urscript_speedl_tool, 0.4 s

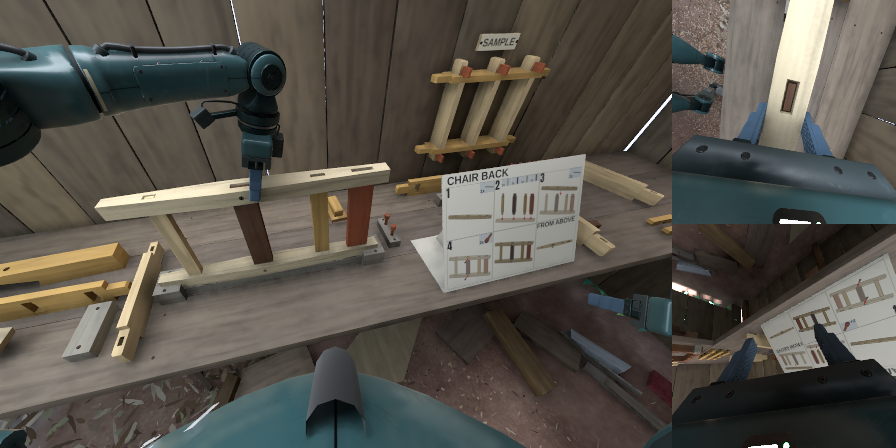R 501 396 217, 17 74 65, -97 0 25, 80. L -163 288 418, -24 97 -5, -22 0 98, 46. Base. Head 0 43. Camera 575, 0 68 73, 100 0 0

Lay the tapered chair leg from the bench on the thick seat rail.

speedl(in_tool([0.000, 0.000, 0.000, 0.00, 0.00, 0.00]), a=5) # right
rq_move(69) # right
speedl(in_tool([-0.004, 0.001, 0.011, 0.00, 0.01, -0.01]), a=5) # left
rq_move(172) # left
set_base([0.000, 0.000, 0.000])
set_head([0.00, 0.00])
